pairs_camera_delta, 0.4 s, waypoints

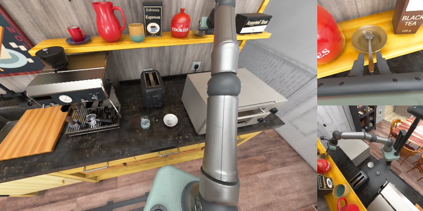R 277 -457 658, 1 -23 97, 100 1 -1, 26. Base. Camera 1587, 0 -64 -77

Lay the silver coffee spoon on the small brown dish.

position x=-1 y=+14 z=-59 rotation rx=+3.5 ry=-0.1 rz=-0.1 | base forward=+0 left=+0 turn_left=+0.0
